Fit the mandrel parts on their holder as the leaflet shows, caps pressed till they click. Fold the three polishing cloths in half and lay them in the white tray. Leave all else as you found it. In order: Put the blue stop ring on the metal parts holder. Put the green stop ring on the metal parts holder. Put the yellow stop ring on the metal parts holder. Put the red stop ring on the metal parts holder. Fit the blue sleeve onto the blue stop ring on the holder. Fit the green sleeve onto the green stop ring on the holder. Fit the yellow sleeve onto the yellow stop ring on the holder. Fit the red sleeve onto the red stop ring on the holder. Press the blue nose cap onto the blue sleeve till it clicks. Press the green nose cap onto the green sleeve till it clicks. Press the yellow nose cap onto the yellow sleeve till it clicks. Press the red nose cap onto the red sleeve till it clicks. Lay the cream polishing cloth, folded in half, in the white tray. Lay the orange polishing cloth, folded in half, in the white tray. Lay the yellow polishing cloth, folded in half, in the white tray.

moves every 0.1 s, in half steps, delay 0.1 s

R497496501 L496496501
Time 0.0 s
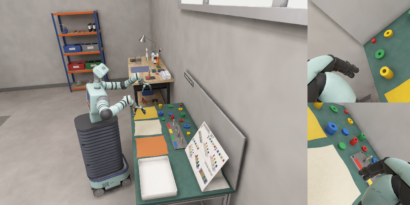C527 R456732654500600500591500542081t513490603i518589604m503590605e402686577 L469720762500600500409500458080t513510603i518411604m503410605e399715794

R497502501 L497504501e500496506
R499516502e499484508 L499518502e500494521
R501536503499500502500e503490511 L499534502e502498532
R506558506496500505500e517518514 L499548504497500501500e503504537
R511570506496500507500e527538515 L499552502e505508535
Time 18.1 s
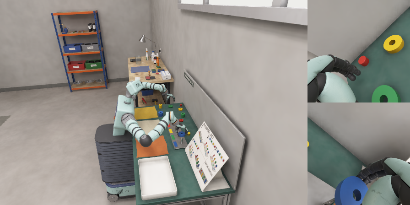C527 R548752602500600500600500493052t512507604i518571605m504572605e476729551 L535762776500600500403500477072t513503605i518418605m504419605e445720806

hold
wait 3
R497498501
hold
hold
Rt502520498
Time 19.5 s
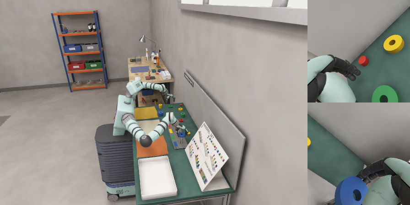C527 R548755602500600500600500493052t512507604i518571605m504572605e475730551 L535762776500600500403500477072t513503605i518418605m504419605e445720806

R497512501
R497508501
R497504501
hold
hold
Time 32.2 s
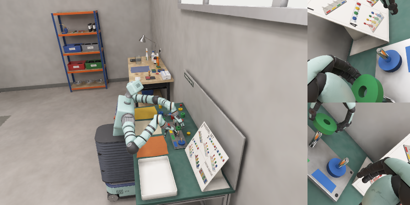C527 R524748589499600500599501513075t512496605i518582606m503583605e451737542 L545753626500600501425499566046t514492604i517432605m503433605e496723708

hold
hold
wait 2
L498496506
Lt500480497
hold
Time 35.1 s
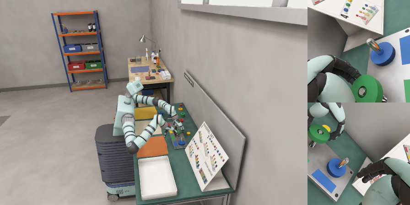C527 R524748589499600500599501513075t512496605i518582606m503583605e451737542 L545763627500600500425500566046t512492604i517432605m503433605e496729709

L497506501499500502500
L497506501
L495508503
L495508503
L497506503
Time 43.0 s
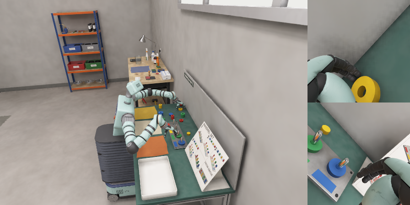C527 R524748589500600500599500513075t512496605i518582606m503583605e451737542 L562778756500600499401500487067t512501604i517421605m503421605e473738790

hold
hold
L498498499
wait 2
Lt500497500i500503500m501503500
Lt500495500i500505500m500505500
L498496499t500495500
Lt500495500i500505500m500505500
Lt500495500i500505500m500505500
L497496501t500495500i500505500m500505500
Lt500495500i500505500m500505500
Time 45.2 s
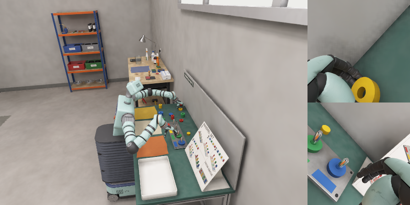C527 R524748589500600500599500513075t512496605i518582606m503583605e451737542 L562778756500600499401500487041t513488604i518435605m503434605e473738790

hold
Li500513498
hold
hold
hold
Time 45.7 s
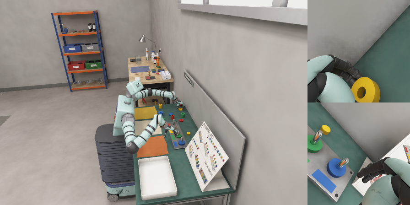C527 R524748589500600500599500513075t512496605i518582606m503583605e451737542 L562778756500600499401500487040t513488604i518435605m504435605e473738790

L497482501
L497466501
L497448497
L495438490
L493438470500506500500
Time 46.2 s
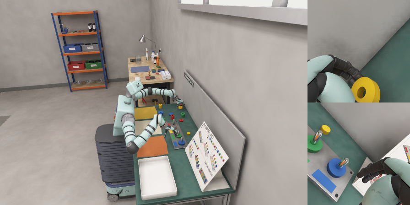C527 R524748589500600500599500513075t512496605i518582606m503583605e451737542 L561770755500600499401500487040t513488604i519435605m504435605e474735790

L487450450502514501500
L483464429502518501500
L482476419500518500500
L482482414500518500500
L480484414500520500500
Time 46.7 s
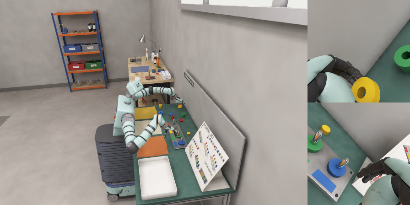C527 R524748589499600500599501513075t512496605i518582606m503583605e451737542 L558760738500600500400500500040t513488604i519435605m504435605e478730787

L480482414498520499500
L481482416498520499500
L482482414500520500500
L480482414500520500500
L480484414500520500500
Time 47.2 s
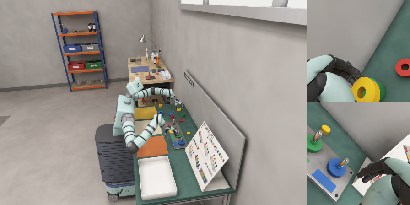C527 R524748589499600500599501513075t512496605i518582606m503583605e451737542 L553756714500600501402500519040t513488604i519435605m504435605e485728778

L482484414500520500500
L482486414499520502500
L481490416497520501500
L481492416498516499500
L482496414500514500500
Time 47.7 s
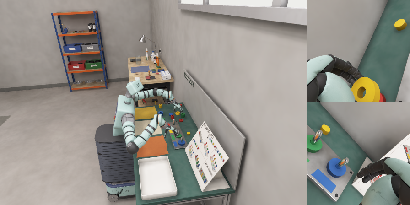C527 R524748589499600500599501513075t512496605i518582606m503583605e451737542 L548753690500600501407500537040t513488604i519435605m504435605e493727765

L482498412500512500500
L482500412498512499500t502480496
L484502415498512499500
L485502417499512497500
L484504425499512497500
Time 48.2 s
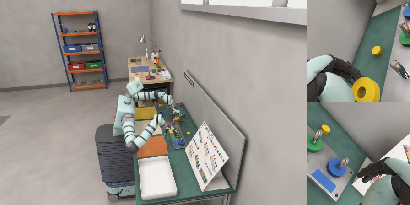C527 R524748589499600500599501513075t512496605i518582606m503583605e451737542 L543754665500600501412499548040t513488604i519435605m504435605e499726747

L485502436498510499500
L488500452498506499500
L492500468498504499500
L495498484
hold
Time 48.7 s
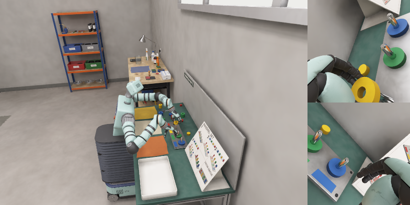C527 R524748589499600500599501513075t512496605i518582606m503583605e451737542 L541755651500600501415499553040t513488604i519435605m504435605e500726734

hold
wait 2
L497498501
L497502501501502498500
L497506501
L497506501
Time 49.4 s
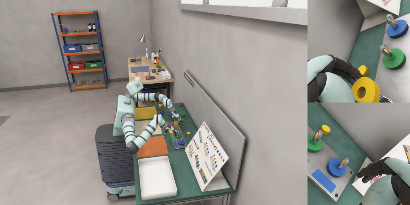C527 R524748589500600500599500513075t512496605i518582606m503583605e451737542 L541756651500600500416500554040t513488604i519435605m504435605e500727734

L497506501
L497508501
L497508501
L497508501
L497508503
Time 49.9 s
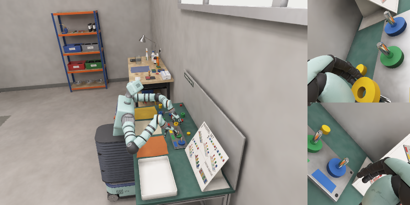C527 R524748589499600500599500513075t512496605i518582606m503583605e451737542 L541759651501600500416500554040t513488604i519435605m504435605e500728734

L497506503
L497506501
L497508501
L497508501
L497508501
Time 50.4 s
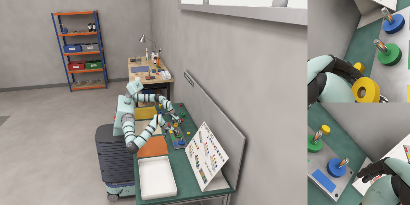C527 R524748589500600500599500513075t512496605i518582606m503583605e451737542 L541762651501600500416500554040t513488604i519435605m504435605e500730734

L499506502
L499506504
L497508503
L497508501
L497506501
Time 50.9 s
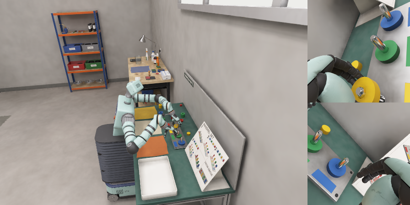C527 R524748589500600500599500513075t512496605i518582606m503583605e451737542 L541765651501600500416500554040t513488604i519435605m504435605e500732735

L497506501
L497508501
L497508501
L497508503
L497508503
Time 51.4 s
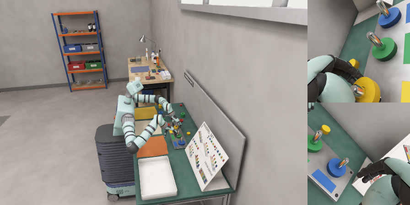C527 R524748589500600500599500513075t512496605i518582606m503583605e451737542 L541768651501600500416500554040t513488604i519435605m504435605e500734734

L497506501
L497506501
L497508501
L497508501
L497506501
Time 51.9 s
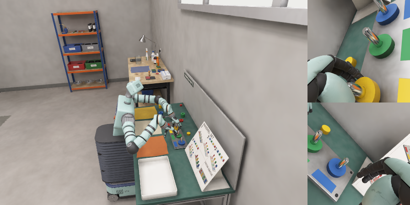C527 R524748589500600500599500513075t512496605i518582606m503583605e451737542 L541771651501600501416500554040t513488604i519435605m504435605e499736735

L497506501
L497506501
L497508501
L497508501
hold
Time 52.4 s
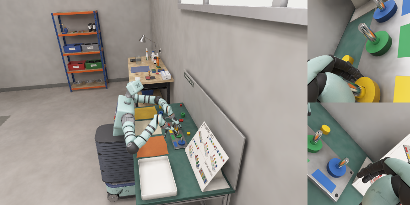C527 R524748589500600500599500513075t512496605i518582606m503583605e451737542 L541774651501600500416500554040t513488604i519435605m504435605e499738735

L497498503
hold
hold
Lt501485497i499510498m500505499
Lt500495500i500503500m500502500
Lt500501500i500499500m500499500
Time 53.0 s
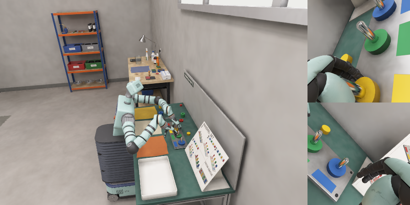C527 R524748589500600500599500513075t512496605i518582606m503583605e451737542 L541775651501600500416500554040t513488604i519435605m504435605e499738735

Lt500501500i500499500
Lt500501500i500498500m500498500
Lt500502500i500498500m500497500
Lt500505500i500494500m500494500
Lt500508500i500491500m500492500
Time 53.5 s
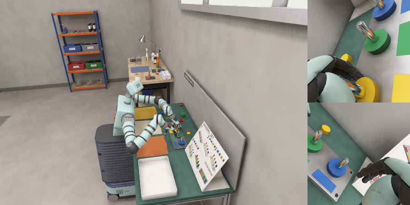C527 R524748589499600500599500513075t512496605i518582606m503583605e451737542 L541775651501600500416500554045t513491604i519433605m504432605e499738735

Lt500506500i499493500
Li499496500m500496500
hold
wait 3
L497494501
L497482501
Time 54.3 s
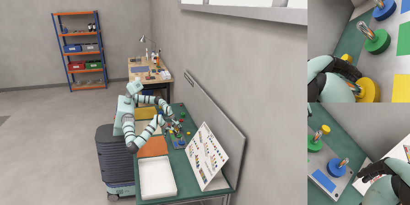C527 R524748589499600500599501513075t512496605i518582606m503583605e451737542 L541775651501600500416500554061t513497605i518424605m503424605e499738735

L497466501
L499448502
L499434504
L501424511
L505422525499496502500
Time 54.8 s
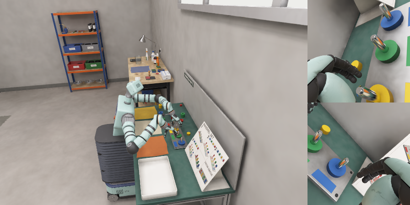C527 R524748589500600500599500513075t512496605i518582606m503583605e451737542 L541763651501600500416500554061t513497605i518424605m503424605e500732735

L513446550499490502500
L522472574500486500500
L527486586500484500500
L529492587500482500500
L529498585500484500500
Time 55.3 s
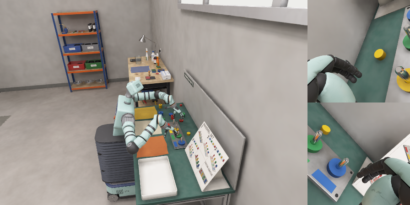C527 R524748589500600500599500513075t512496605i518582606m503583605e451737542 L547753668500600500410500544061t513497605i518424605m503424605e499725745

L527504585500484500500
L528512583500484500500
L528522581500484500500
L523538571502486501500
L518554554502490501500
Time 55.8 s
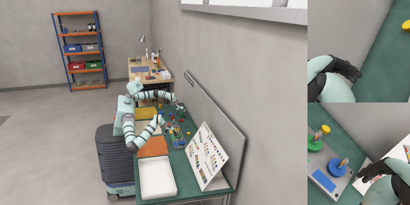C527 R524748589500600500599500513075t512496605i518582606m503583605e451737542 L556757690500600499405500530061t513497605i518424605m503424605e495728759

L509562530500494500500
L501562511
L497548503
L497534501
L497522501
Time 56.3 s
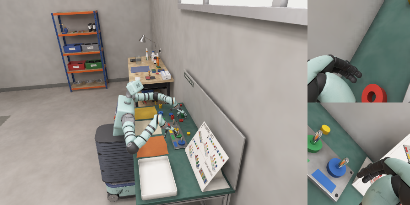C527 R524748589499600500599500513075t512496605i518582606m503583605e451737542 L558773696499600500404499527061t513497605i518424605m503424605e493737763

L497516501
L497510501
L497508501
L497504501
L497502501
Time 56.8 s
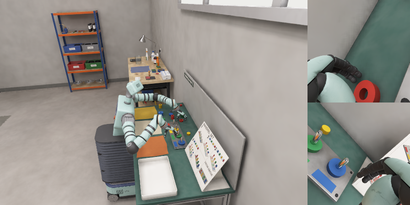C527 R524748589499600500599500513075t512496605i518582606m503583605e451737542 L558777696500600500404500527061t513497605i518424605m503424605e492740763

hold
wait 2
Lt500495500i500504500m500505500
hold
Lt500495500i500504500m500505500
Lt500495500i500505500m500505500
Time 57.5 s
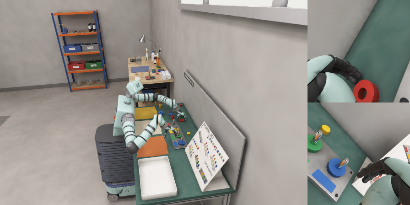C527 R524748589500600500599500513075t512496605i518582606m503583605e451737542 L558778696500600500404500527055t513495605i518427605m504427605e492741763

Lt500496500m500505500
Lt500496500i500505500m500505500
Lt500496500i500505500m500505500
Lt500496500i500505500m500505500
Lt500496500i500505500m500505500
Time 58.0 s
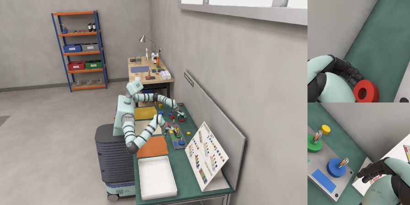C527 R524748589499600500599500513075t512496605i518582606m503583605e451737542 L558778696500600500404500527042t513489605i518433605m504434605e492741763

Lt500496500i500505500m500505500
Lt500501500i500506500m500500499
Lt500496499i500503499m500501499
Lt500488498i500506499m500503499
Lt501481497i500508498m500506499
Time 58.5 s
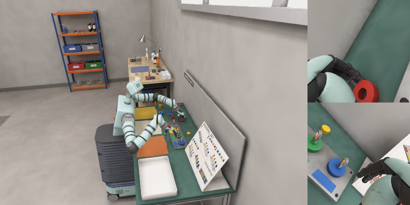C527 R524748589499600500599500513075t512496605i518582606m503583605e451737542 L558778696500600500404500527038t513488605i518439606m504438605e492741763

Lt501486498i500507498m500505499
Lt501486498i499509498m500506499
hold
hold
L497486501
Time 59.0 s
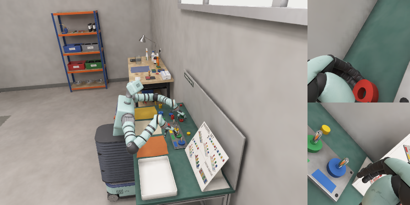C527 R524748589499600500599500513075t512496605i518582606m503583605e451737542 L558778696500600500404500527035t513486604i518439605m503438605e492741763

L497472501
L497456501
L497444501
L496434501
L494428498
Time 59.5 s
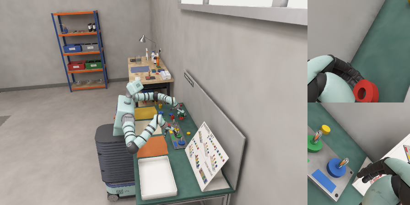C527 R524748589500600500599500513075t512496605i518582606m503583605e451737542 L558769696500600500404500527035t513486604i517439605m503438605e493736763

L487432489500502500500
L474442477500504500500
L461464464500508500500
L451484457500510500500
L448496452500512500500
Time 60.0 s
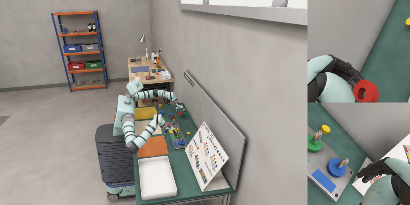C527 R524748589499600500599501513075t512496605i518582606m503583605e451737542 L553754691500600500405500530035t513486604i517439605m503438605e494727762

L448500452500512500500t500484497i500510498m500507498
L453500455500510500500t500483497
L459498464500508500500t500481496i500511498
L469498473500506500500t501480496i500512498m501508498
L476500482
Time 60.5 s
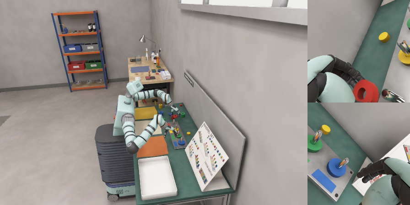C527 R524748589499600500599501513075t512496605i518582606m503583605e451737542 L540755678500600500408500539034t513486604i518439605m503438605e496726758

L486498491499502502500
hold
hold
hold
L497500501
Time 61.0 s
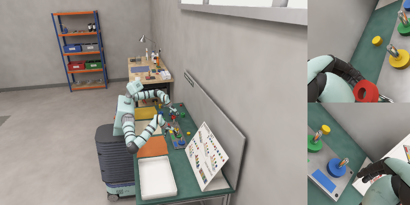C527 R524748589499600500599500513075t512496605i518582606m503583605e451737542 L537755676500600500409500541034t513486604i518439606m504438605e496725756

L497504501
L498506499499500497500
L500508500
L499508502
L497508501
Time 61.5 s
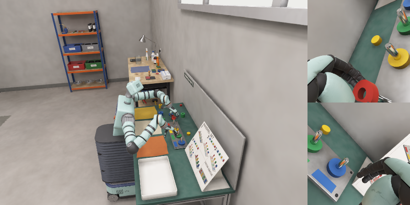C527 R524748589499600500599501513075t512496605i518582606m503583605e451737542 L538757676500600500409500541034t513486604i518439606m504438605e496727756

L497508501
L497508501
L497508501
L497506501
L497506501
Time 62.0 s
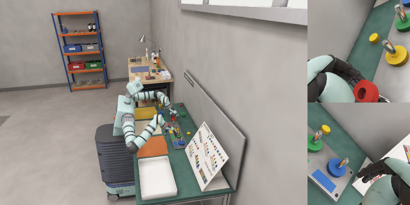C527 R524748589499600500599500513075t512496605i518582606m503583605e451737542 L538760675500600500409501541034t513486604i518439606m504438605e496729756

L497508501
L497508501
L497508501
L497508501
L497508501
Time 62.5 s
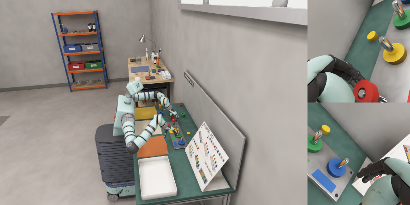C527 R524748589499600500599500513075t512496605i518582606m503583605e451737542 L538763675500600500409501541034t513486604i518439606m504438605e496731757

L497508501t503480496i499511497m500508497
L497506501
L497506501
L497508501
L497508501
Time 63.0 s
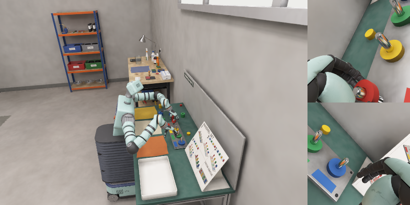C527 R524748589500600500599500513075t512496605i518582606m503583605e451737542 L538766675500600500409501541034t515486605i518439605m503439605e496733757

L497506501
L497506501
L497508501t500480495
L497508501
L497508501
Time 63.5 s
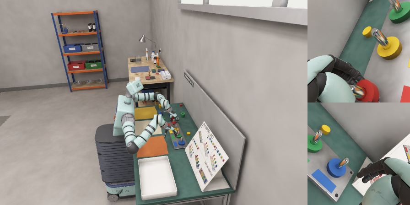C527 R524748589499600500599501513075t512496605i518582606m503583605e451737542 L538769675500600500409500541034t514486605i518439605m503439605e496735757

L497508501
L497508501
L497508501
L499508502
L499508502
